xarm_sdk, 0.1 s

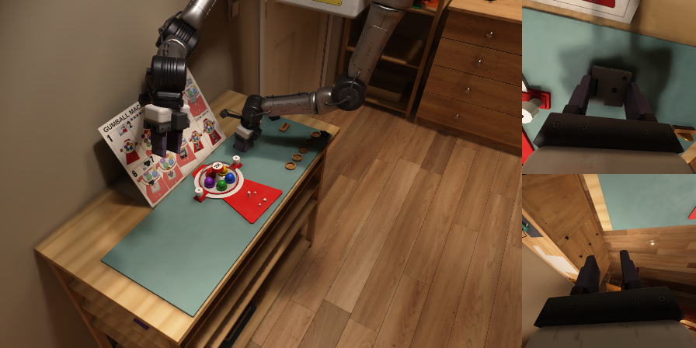R 666 -69 380, 39 10 -91, -92 11 -38, 35. L 196 -162 28, 0 -26 -97, -100 1 0, 54. Base. Camera 1185 494 999, -62 -37 -69, -51 86 0
right.set_servo_cartesian([665.7, -69.0, 379.7, -157.4, 7.7, -93.4])
right.set_gripper_position(314)
left.set_servo_cartesian([195.7, -161.8, 28.1, -179.9, -15.0, -90.4])
left.set_gripper_position(485)
base.move(0.0, 0.0, 0.0)

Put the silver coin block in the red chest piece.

right.set_servo_cartesian([665.6, -68.8, 379.7, -157.4, 7.7, -93.4])
left.set_servo_cartesian([195.6, -160.7, 30.1, -179.9, -15.0, -90.6])
left.set_gripper_position(441)
base.move(0.1, 0.0, 0.0)
